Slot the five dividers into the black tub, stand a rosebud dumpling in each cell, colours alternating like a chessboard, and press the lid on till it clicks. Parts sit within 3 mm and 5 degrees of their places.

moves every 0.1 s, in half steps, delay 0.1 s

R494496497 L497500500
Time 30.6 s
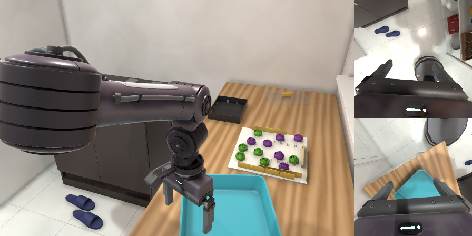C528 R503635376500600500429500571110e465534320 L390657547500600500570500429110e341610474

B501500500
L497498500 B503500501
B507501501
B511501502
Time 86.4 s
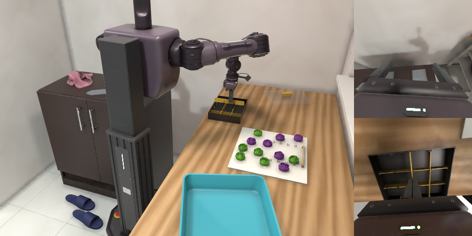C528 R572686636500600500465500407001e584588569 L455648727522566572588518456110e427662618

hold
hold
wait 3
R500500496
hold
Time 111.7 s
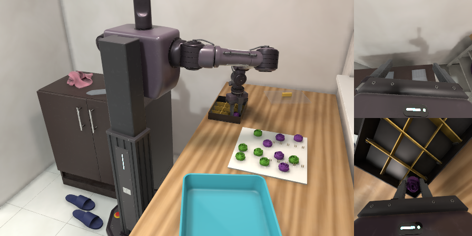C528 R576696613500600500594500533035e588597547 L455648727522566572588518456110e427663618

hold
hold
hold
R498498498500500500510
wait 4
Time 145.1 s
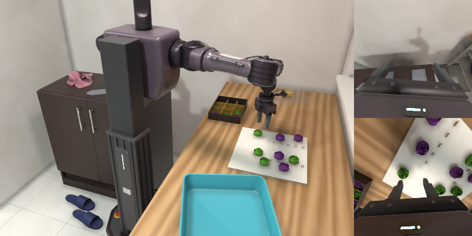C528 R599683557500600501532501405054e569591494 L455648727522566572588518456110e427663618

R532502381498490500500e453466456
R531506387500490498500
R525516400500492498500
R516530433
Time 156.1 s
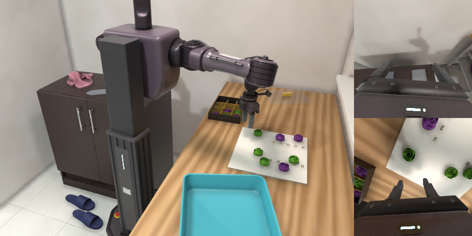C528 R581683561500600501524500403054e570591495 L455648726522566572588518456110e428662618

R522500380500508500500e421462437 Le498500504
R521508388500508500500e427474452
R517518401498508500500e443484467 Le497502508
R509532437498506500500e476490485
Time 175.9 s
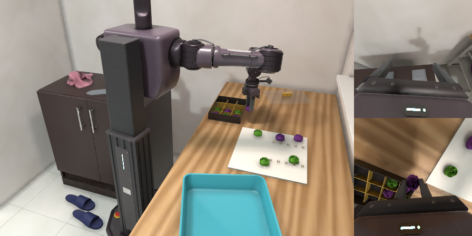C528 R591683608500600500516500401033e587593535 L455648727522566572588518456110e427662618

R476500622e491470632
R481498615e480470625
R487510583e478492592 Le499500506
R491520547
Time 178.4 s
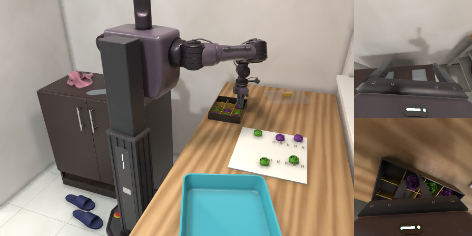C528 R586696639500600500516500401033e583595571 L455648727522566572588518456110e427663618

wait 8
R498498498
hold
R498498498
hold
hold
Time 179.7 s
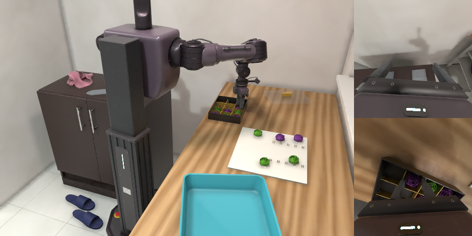C528 R586696639500600500516500401045e583595571 L455648727522566572588518456110e427663618

R498468498
R497440490500500500509
R499432460500504500500
R501442424500510500500
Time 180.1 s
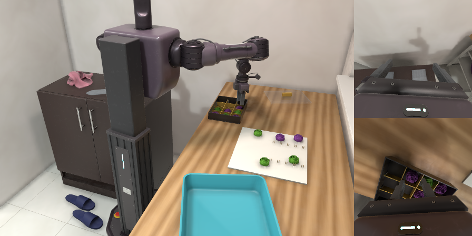C528 R586688637500600500515500401045e584592569 L455648727522566572588518456110e427662618

R502466394500512500500
R502490375500514500500e513494385
R503500369500516500500e504498378
R501502369500516502500e492506376
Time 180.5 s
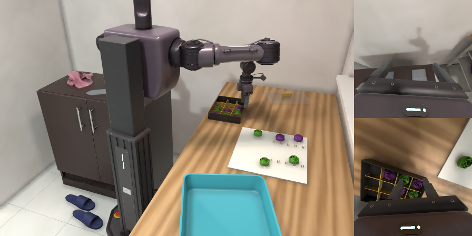C528 R587682612501600501505501400054e588589546 L455648727522566572588518456110e427662618

R501502369498516502500e479508379
R503500369498514500500
R502500371500514500500
R500500371500516500500
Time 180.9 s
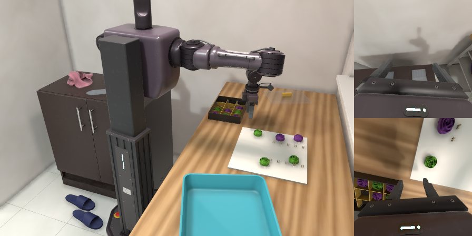C528 R588682583500600501493501400054e583590517 L455648727522566572588518456110e428662618

R501500369498516500500
R498502371500516500500
R501502369500516500500e417470414 Le500500504
R503498369498516500500e419452432
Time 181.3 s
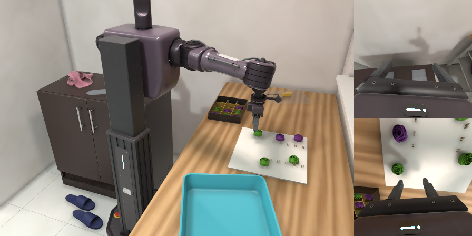C528 R588683554500600501481501402054e566592491 L455648727522566572588518456110e428662618

R503498369498514500500e414464442 Le495500506
R502500371500514500500e415478452
R502506375500514500500e422482463
R500516389500514500500e440486475
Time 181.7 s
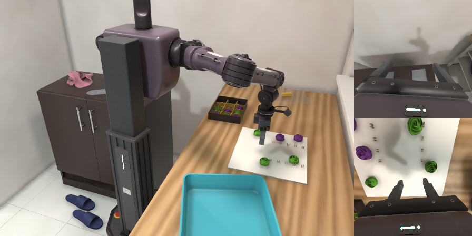C528 R589683525500600500470500405054e546583477 L455648727522566572588518456110e428662618

R498532425500510500500e471498489
R500542466e500508500
R499528490
R498506500
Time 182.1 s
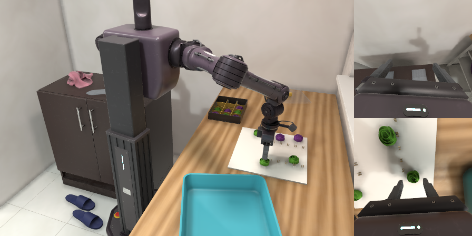C528 R590691511500600501464500407054e538582474 L455648726522566572588518456110e428663618

hold
hold
hold
hold
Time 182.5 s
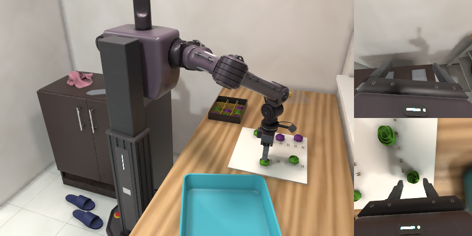C528 R590691511500600500464500407054e539583474 L455648727522566572588518456110e427663618

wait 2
R498498500
R498502500
R498518498
R498534498500500500497
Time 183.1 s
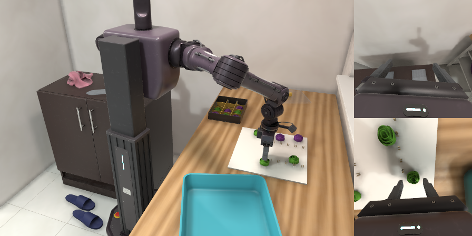C528 R590692511500600500464501407054e539583474 L455648727522566572588518456110e427663618

R498538498
R498532500
R498516500
R498502500500500498497
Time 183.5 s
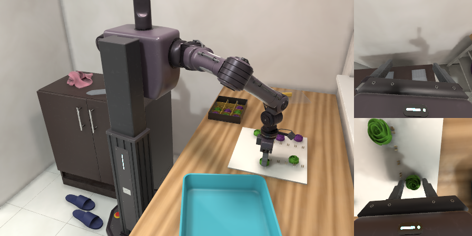C528 R590699511500600500464500407051e543585475 L455648727522566572588518456110e427663618

hold
R496498498500500500497
hold
R498498500500500500497
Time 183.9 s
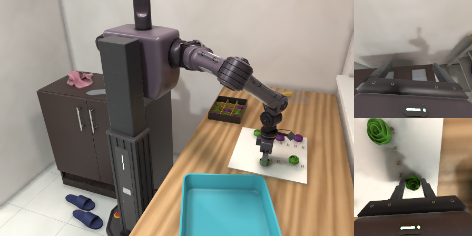C528 R590700511500600500464500407045e543585475 L455648727522566572588518456110e427663618

hold
R498498500500500500497
hold
hold
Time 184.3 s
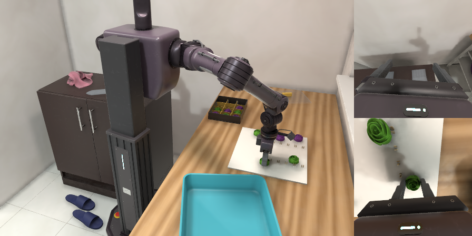C528 R590700511500600500464500407040e543585475 L455648727522566572588518456110e427663618

hold
R498498500500500500497
R498498500500500500496
hold
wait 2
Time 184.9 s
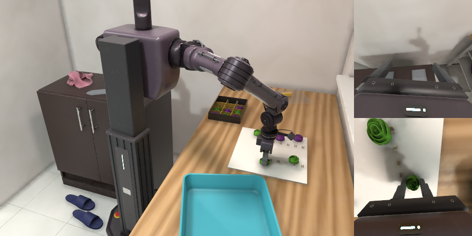C528 R590700511500600500464500407037e543585475 L455648727522566572588518456110e427663618

R498472500e487500494
R498442502500502498497
R494424517500506498496
R490420539500512500509
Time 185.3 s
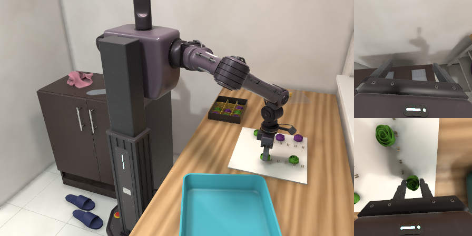C528 R590691512501600500463501407035e540584474 L455648727522566572588518456110e427663619

R488448575500522502497e525508509
R486480609500530502496e558526521
R486496623500534500509e584514540
R484500623500534500500e594508555
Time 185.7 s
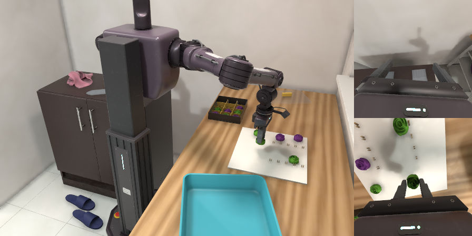C528 R588682531500600500447500415035e544584476 L455648727522566572588518456110e428662618

R480500625500536500500
R480498621502534500497
R486498573502522500497
R494498519
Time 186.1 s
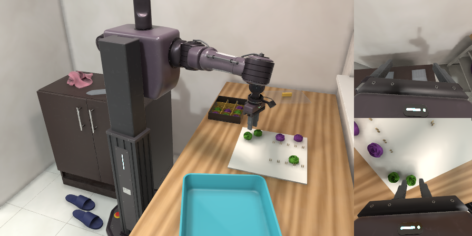C528 R585682555500600500429500430033e564587489 L455648727522566572588518456110e427663618

hold
R496498498
R498498500500500500497
hold
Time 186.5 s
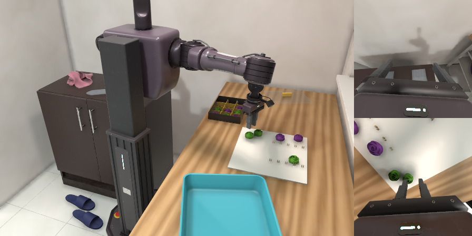C528 R584682558500600500426500433030e566588491 L455648726522566572588518456110e427663618

hold
hold
hold
R496498500500500500497
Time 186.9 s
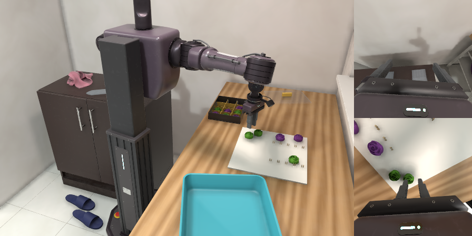C528 R584682558500600500426500433027e566588491 L455648727522566572588518456110e427663618

hold
R498498500500500500497
hold
R498498500500500498497
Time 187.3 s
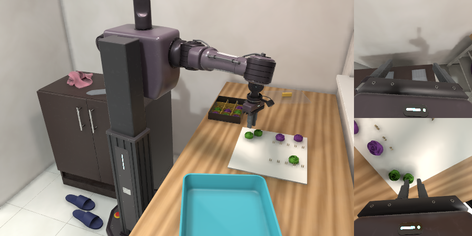C528 R584682558500600500426500433021e566588491 L455648727522566572588518456110e427663618

hold
R496500498500500500497
hold
R498498500500500500497
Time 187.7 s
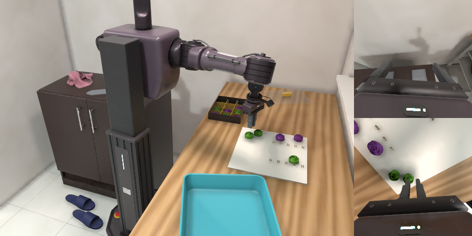C528 R584683558500600500426500433015e566588491 L455648727522566572588518456110e427663618

hold
R498498500500500500497
hold
R498498500500500500497
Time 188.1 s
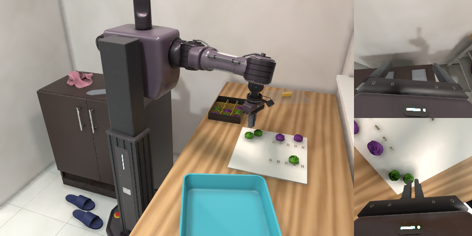C528 R584682558500600500426500433008e566588491 L455648727522566572588518456110e427663618

hold
hold
R498504504500484500540
R499512508500468500540
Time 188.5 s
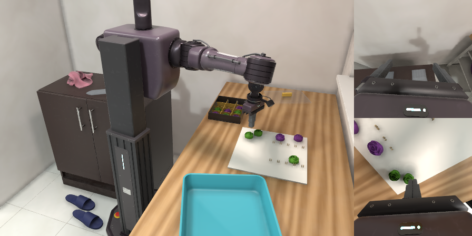C528 R584683558500600500427500431000e566588491 L455648727522566572588518456110e427663618

R499518512500454500540
R498520518500444498540
R500520518500440498540
R500520518500442500535
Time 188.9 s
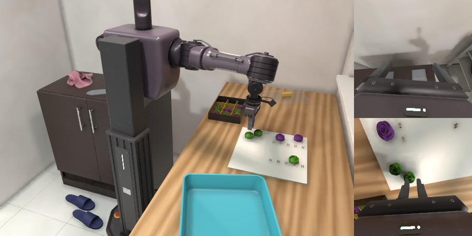C528 R584686561500600500453500412019e570588495 L455648727522566572588518456110e427663618

R498516514500454500500
R499510510500466500500
R498504504500482500500
R498500500
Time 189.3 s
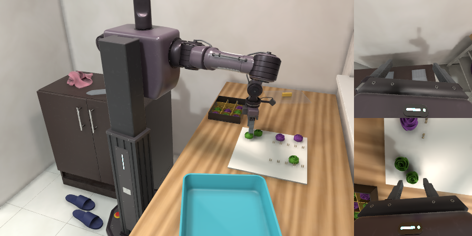C528 R585691565500600500489500401054e573589499 L455648727522566572588518456110e427663618

hold
hold
hold
R496518502
R496536502500500500497
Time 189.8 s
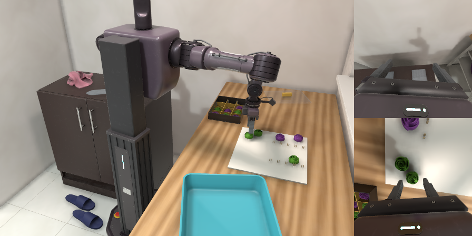C528 R585691565500600500490500401054e573589499 L455648727522566572588518456110e427663618

R496540502
R496534500502500498496
R498518500
R498502500500500500497
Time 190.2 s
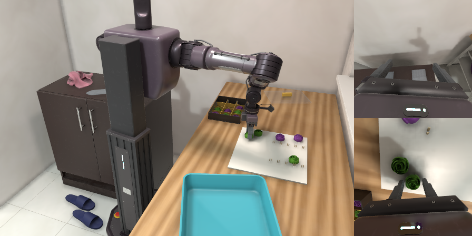C528 R584700565500600500490500401050e576590503 L455648727522566572588518456110e427663618

hold
R498498500500500500497
hold
R498498498500500498497
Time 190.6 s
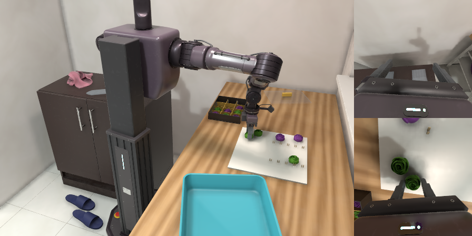C528 R584700565500600500490500401044e576590503 L455648727522566572588518456110e427663618

hold
R496498500500500500497
hold
hold
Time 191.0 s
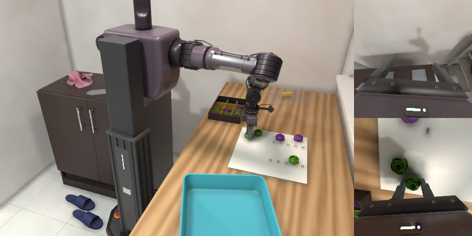C528 R584700565500600500490500401040e576590503 L455648727522566572588518456110e427663618

hold
R498498500500500500497
R498498500500500500496
R498498500500500500509
R498498500500500500497
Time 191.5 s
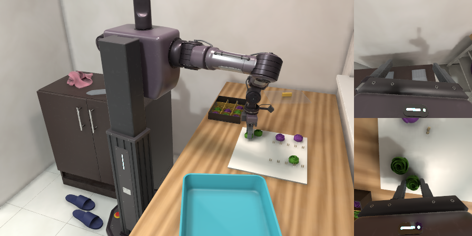C528 R584700565500600500490500401036e576590503 L455648727522566572588518456110e427663618

hold
hold
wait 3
R498470498
R498440502
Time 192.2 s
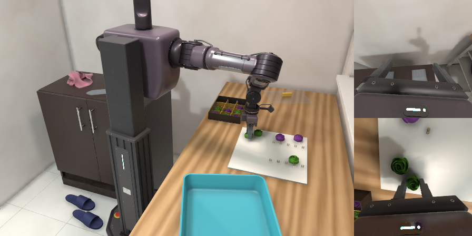C528 R584700565500600500490500401035e576590503 L455648727522566572588518456110e427663618

R494422517500510500500
R489422541500524500500
R485448579500546500500
R481480611500564500500
